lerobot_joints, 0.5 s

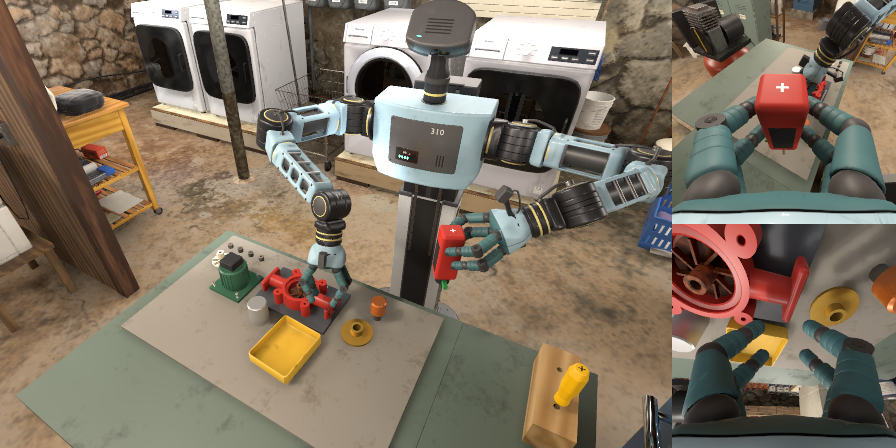R joints 99 30 -107 94 -101 64 147, 567 -81 96, 36 8 -93, -20 98 1, 38, tips 19 -27 131, 19 27 131, -19 26 130, -19 -26 131. L joints 107 76 -98 109 -41 45 -138, 516 171 297, 38 -82 -44, -91 -42 -1, 35, tips 19 24 130, 19 -27 131, -19 -26 131, -19 24 131. Torso joints 725. Base. Camera 1096 223 766, -71 -36 -60, -44 90 -2
{"right_j1.pos": 99.3, "right_j2.pos": 29.8, "right_j3.pos": -107.0, "right_j4.pos": 93.9, "right_j5.pos": -101.1, "right_j6.pos": 64.0, "right_j7.pos": 146.9, "right_grip.pos": 34, "right_thumb_x.pos": 18.9, "right_thumb_y.pos": -27.0, "right_thumb_z.pos": 130.7, "right_index_x.pos": 18.6, "right_index_y.pos": 27.1, "right_index_z.pos": 131.0, "right_middle_x.pos": -18.6, "right_middle_y.pos": 25.8, "right_middle_z.pos": 130.5, "right_ring_x.pos": -18.6, "right_ring_y.pos": -25.6, "right_ring_z.pos": 130.5, "left_j1.pos": 107.2, "left_j2.pos": 75.6, "left_j3.pos": -98.3, "left_j4.pos": 109.3, "left_j5.pos": -41.4, "left_j6.pos": 44.6, "left_j7.pos": -138.1, "left_grip.pos": 31, "left_thumb_x.pos": 19.4, "left_thumb_y.pos": 24.2, "left_thumb_z.pos": 129.9, "left_index_x.pos": 18.6, "left_index_y.pos": -26.6, "left_index_z.pos": 131.5, "left_middle_x.pos": -18.6, "left_middle_y.pos": -26.5, "left_middle_z.pos": 131.4, "left_ring_x.pos": -18.6, "left_ring_y.pos": 24.4, "left_ring_z.pos": 130.8, "t1.pos": 725.3, "forward.pos": 0.0, "left.pos": 0.0, "turn_left.pos": 0.0}

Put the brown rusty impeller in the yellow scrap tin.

{"right_j1.pos": 102.2, "right_j2.pos": 48.4, "right_j3.pos": -112.5, "right_j4.pos": 110.1, "right_j5.pos": -111.7, "right_j6.pos": 59.0, "right_j7.pos": 152.2, "right_grip.pos": 34, "right_thumb_x.pos": 18.9, "right_thumb_y.pos": -27.1, "right_thumb_z.pos": 130.7, "right_index_x.pos": 18.6, "right_index_y.pos": 27.1, "right_index_z.pos": 131.1, "right_middle_x.pos": -18.6, "right_middle_y.pos": 26.4, "right_middle_z.pos": 130.5, "right_ring_x.pos": -18.6, "right_ring_y.pos": -26.7, "right_ring_z.pos": 131.0, "left_j1.pos": 107.3, "left_j2.pos": 75.6, "left_j3.pos": -98.3, "left_j4.pos": 109.1, "left_j5.pos": -41.4, "left_j6.pos": 44.8, "left_j7.pos": -138.1, "left_grip.pos": 18, "left_thumb_x.pos": 19.5, "left_thumb_y.pos": -6.7, "left_thumb_z.pos": 115.9, "left_index_x.pos": 17.6, "left_index_y.pos": 20.4, "left_index_z.pos": 103.5, "left_middle_x.pos": -19.6, "left_middle_y.pos": 19.5, "left_middle_z.pos": 103.4, "left_ring_x.pos": -19.6, "left_ring_y.pos": -19.6, "left_ring_z.pos": 103.8, "t1.pos": 724.8, "forward.pos": -0.1, "left.pos": -0.2, "turn_left.pos": 0.0}
